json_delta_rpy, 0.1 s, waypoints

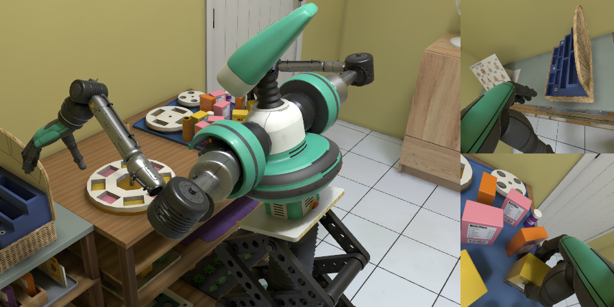R 473 -514 838, 0 0 -100, 87 -49 0, 38, tips 15 21 124, 23 74 125, 6 74 125, -10 40 63, -21 39 57. L 359 490 1088, -1 0 -100, -81 -59 1, 96, tips 15 12 123, 21 -106 124, 4 -106 125, -13 -107 122, -28 -104 102. Base. Camera -585 1079 1753, 51 -69 -52, -80 -60 2

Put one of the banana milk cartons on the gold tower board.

{"right": {"position": {"x": 0.1, "y": 0.9, "z": 21.9}, "grip": 0.25, "thumb": {"thumb_x": 1.0, "thumb_y": 15.8, "thumb_z": -3.0}, "index": {"index_x": -1.0, "index_y": -9.9, "index_z": -1.0}, "middle": {"middle_x": -0.1, "middle_y": -8.8, "middle_z": -2.0}, "ring": {"ring_x": 0.0, "ring_y": 0.1, "ring_z": -3.8}, "little": {"little_x": 0.6, "little_y": 0.8, "little_z": -2.3}}, "left": {"position": {"x": 0.1, "y": -0.2, "z": 0.0}, "rotation": {"roll": 0.2, "pitch": -0.3, "yaw": -0.1}}, "base": {"forward": -0.1, "left": 0.1, "turn_left": 0.0}}
